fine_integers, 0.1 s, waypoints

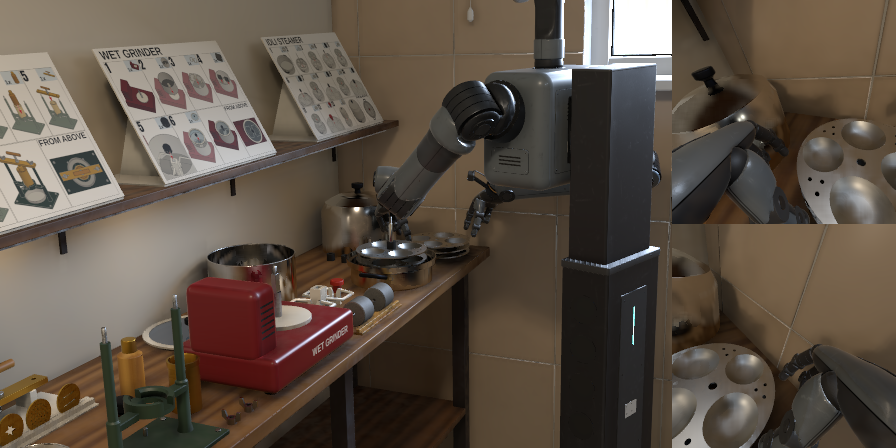R 506 -299 870, 21 27 -94, 72 -69 -4, 47, tips 17 3 124, 27 89 125, 6 44 75, -13 40 67. L 622 -125 869, -16 -30 -94, -93 37 4, 42, tips 17 -3 123, 27 -89 125, 6 -35 77, -13 -40 67. Base. Camera -1095 1672 1473, 72 -65 -22, -68 -74 -4
50602,-29854,87036,-27004,-11490,-4472,4672,1669,308,12381,2740,8900,12541,560,4361,7474,-1312,4038,6668,62195,-12475,86859,15906,-23395,2270,4211,1717,-320,12341,2738,-8872,12499,560,-3491,7662,-1309,-4019,6721,0,0,0

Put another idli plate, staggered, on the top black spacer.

50589,-30088,86918,-27106,-11436,-4451,4657,1683,316,12383,2690,8922,12538,560,4375,7388,-1318,4038,6678,62221,-12336,86858,15935,-23378,2334,4261,1701,-379,12381,2745,-8841,12478,560,-3491,7673,-1305,-4055,6671,1,0,3
